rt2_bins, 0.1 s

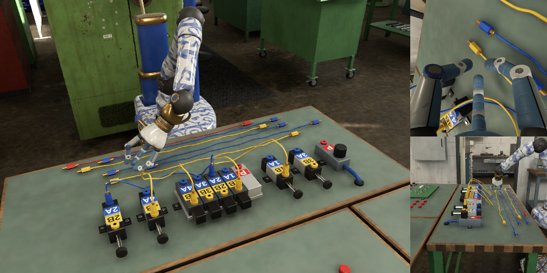R 475 -263 60, 1 -71 -70, 1 70 -71, 22, tips 0 -19 146, 16 10 147, -17 9 146. Base. Camera 1383 -368 701, -79 31 -53, 39 92 -3

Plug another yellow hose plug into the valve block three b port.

0 128 128 128 127 128 128 214 128 128 128 128 128 128 128 128 128 128 128 128
